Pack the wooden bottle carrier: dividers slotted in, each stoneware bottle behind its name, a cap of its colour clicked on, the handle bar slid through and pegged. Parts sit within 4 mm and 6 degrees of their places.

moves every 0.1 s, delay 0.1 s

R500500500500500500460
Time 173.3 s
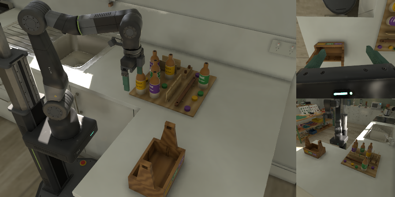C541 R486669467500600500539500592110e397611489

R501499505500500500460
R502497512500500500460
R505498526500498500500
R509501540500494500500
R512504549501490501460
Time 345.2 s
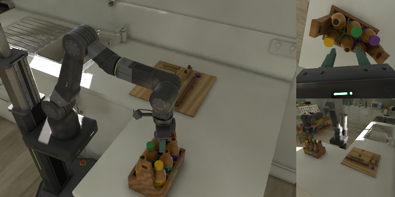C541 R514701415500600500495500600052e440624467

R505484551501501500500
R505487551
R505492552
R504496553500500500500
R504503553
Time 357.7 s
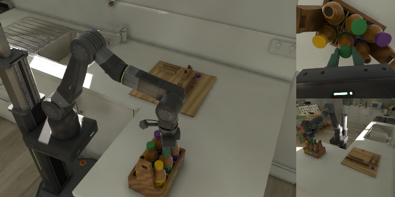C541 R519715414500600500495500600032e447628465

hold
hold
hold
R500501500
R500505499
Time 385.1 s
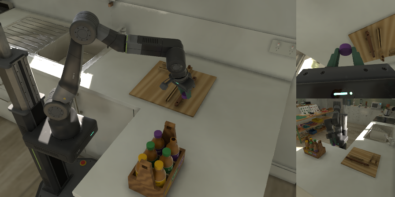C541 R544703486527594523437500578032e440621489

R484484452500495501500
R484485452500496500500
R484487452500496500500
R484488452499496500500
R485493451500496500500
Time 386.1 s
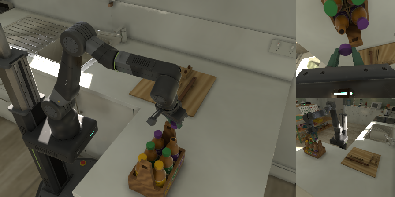C541 R528697434524593527426499567032e438622469

R497520494
R498512499
R499505501
hold
hold
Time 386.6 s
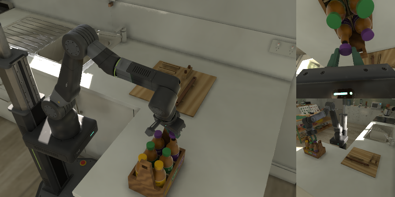C541 R527706429524594526426500567032e440624467

hold
hold
hold
R500500501
R500500502
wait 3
R499505500
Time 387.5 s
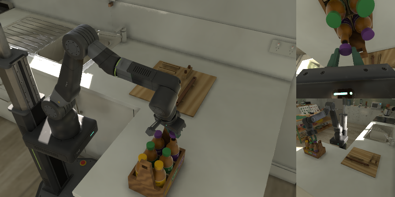C541 R527706430524594526426500567032e440624467

R499511500
R499514500
R499514500
R499511500
R499509501
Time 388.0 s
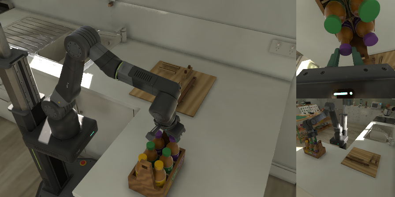C541 R527712430523594526426500567032e442625466

R499509501499500501500
R500509502
R501509502500500500500
R501512502
hold
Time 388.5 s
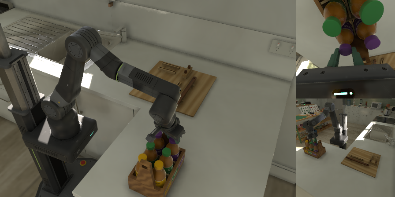C541 R527715430524594525426500567032e443625466

hold
R500505501
R499498500
R499493500
R499488500
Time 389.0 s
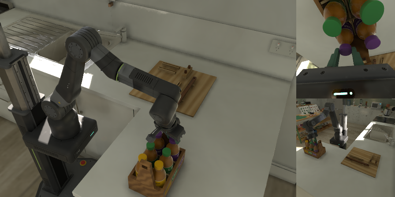C541 R527715430523594526426500567032e443626466

R498489501
hold
hold
R499496500
hold
R499501500
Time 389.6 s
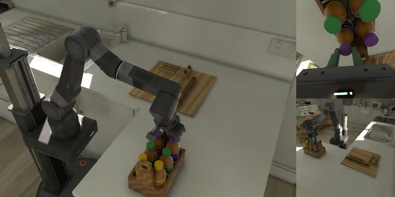C541 R527712430523594526426500567032e442625466

R500506500
R500505500
R499502500
hold
hold
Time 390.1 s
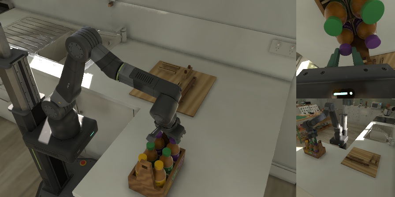C541 R527714429523594526426500567032e443625466

hold
R499499501500500500512
hold
hold
hold
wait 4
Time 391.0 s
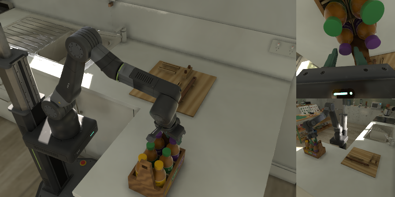C541 R527714429523594525426500567044e443625466

hold
hold
R499491501
R499481501
R500468503
R503458507500499500494
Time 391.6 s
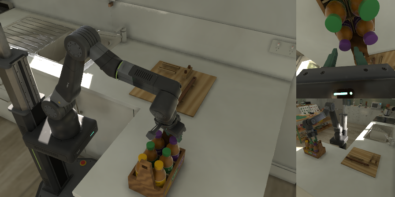C541 R527709430523594526426500567044e442625466

R507459516
R511468526499498501500
R515482538499498501500
R517496546499497501500
R516505548498497501500
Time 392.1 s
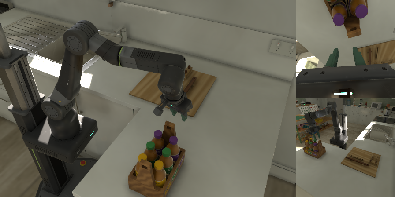C541 R532693441521594525424500566038e440623472

R513510549498497501500
R510512549499497501500
R508513549499497501500
R507513549499497501500
R505514550499496501500
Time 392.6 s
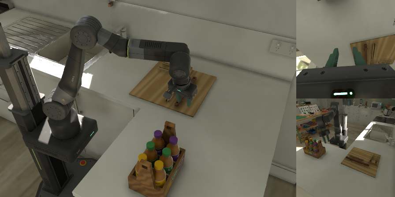C541 R540699470517596523420500560038e443623482

R505514549499496501500
R505514549498497501500
R505514549498497501500
R506514549499497501500
R507515548499497501500
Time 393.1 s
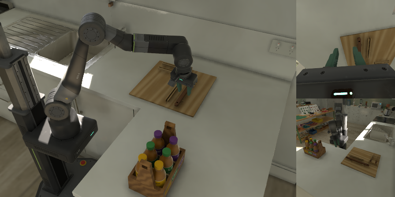C541 R544707495514597521417500556038e447624493

R507515548498497501500
R507515548498497501500
R509514547499497500500
R511515546499497500500
R511515546498497501500
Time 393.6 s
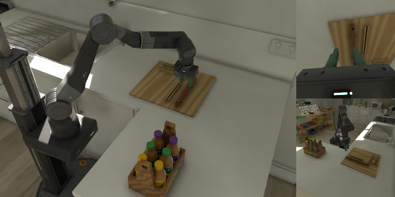C541 R550716524510598518414500550038e454630505

R512515547
R514515546500499500500
R515515545500499500500
R515516545
R516516546
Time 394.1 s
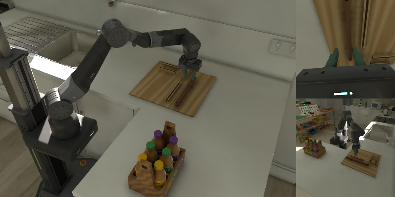C541 R558725550508598516412499548038e465642519

R517516545
R518517544500500500500
R517517542
R515516538
R513514530
